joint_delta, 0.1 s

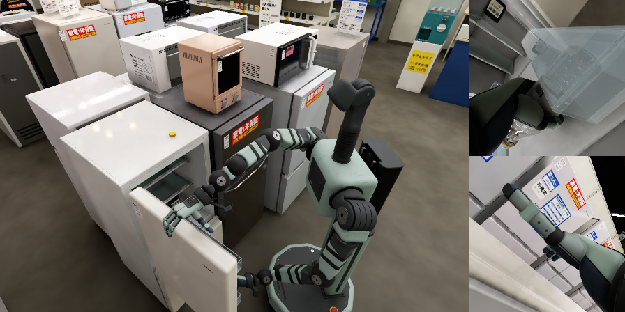R joints 118 -20 67 38 30 -1 -46, 658 230 1166, 44 30 -84, 70 48 54, 45, tips 104 10 29, 17 68 106, 4 67 105, -10 68 102. L joints 12 15 123 57 -58 -5 133, 539 222 692, 74 67 -1, -67 74 -1, 46, tips 13 -14 104, 18 -78 106, 4 -68 106, -10 -70 102. Torso joints 715. Camera 530 738 1870, -7 -77 -63, -99 10 0

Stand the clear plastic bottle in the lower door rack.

R500501500501500501500501t500499502i500500500m500500500r500500500 L502493502484501493506485t499486499i499505500m500507499r500503500
